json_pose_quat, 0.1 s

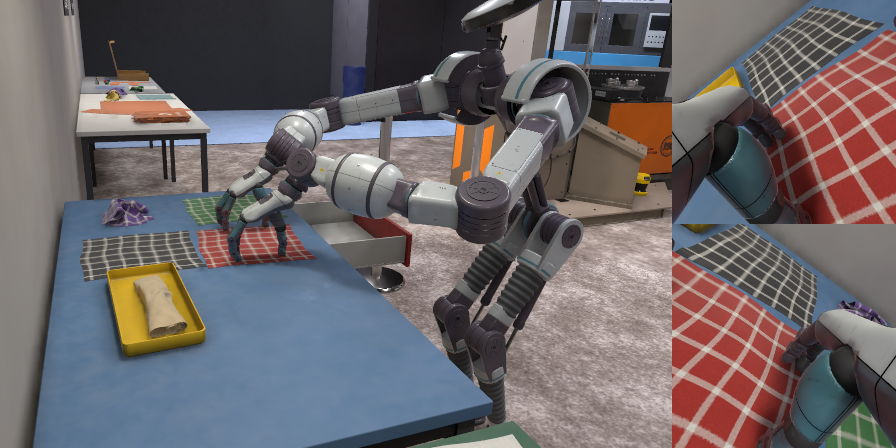R 822 -140 873, 0 -2 -100, 100 -8 1, 97, tips 22 -1 153, 30 116 155, 6 117 154. L 839 84 873, 1 1 -100, -100 7 0, 96, tips 21 0 153, 30 -116 155, 6 -116 154. Base. Camera 1196 1431 1433, -37 -87 -33, -93 38 4
{"right": {"position": [0.822, -0.140, 0.873], "rotation": [0.008, 0.736, 0.677, -0.004], "gripper": 0.097, "thumb": [0.022, -0.001, 0.153], "index": [0.030, 0.116, 0.155], "middle": [0.006, 0.117, 0.154]}, "left": {"position": [0.839, 0.084, 0.873], "rotation": [0.004, -0.682, 0.732, 0.000], "gripper": 0.096, "thumb": [0.021, 0.000, 0.153], "index": [0.030, -0.116, 0.155], "middle": [0.006, -0.116, 0.154]}, "base": [0.000, 0.000, 0.000]}

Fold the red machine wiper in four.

{"right": {"position": [0.822, -0.140, 0.870], "rotation": [0.007, 0.736, 0.677, -0.004], "thumb": [0.021, 0.000, 0.153], "index": [0.030, 0.117, 0.155]}, "left": {"position": [0.839, 0.084, 0.869], "thumb": [0.021, 0.001, 0.153], "index": [0.031, -0.116, 0.155], "middle": [0.005, -0.116, 0.154]}}
